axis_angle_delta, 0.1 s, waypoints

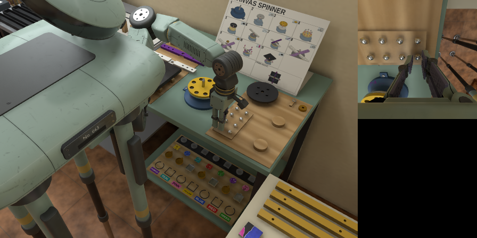R 485 -184 38, 0 0 -100, -100 1 0, 21. Base. Camera -212 -548 836, 55 44 -71, 61 -79 -1

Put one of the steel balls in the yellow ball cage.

position: 0.0 0.0 -0.5; rotation: -0.20 -0.20 -0.96 0.3
base: 0.0 0.0 0.0
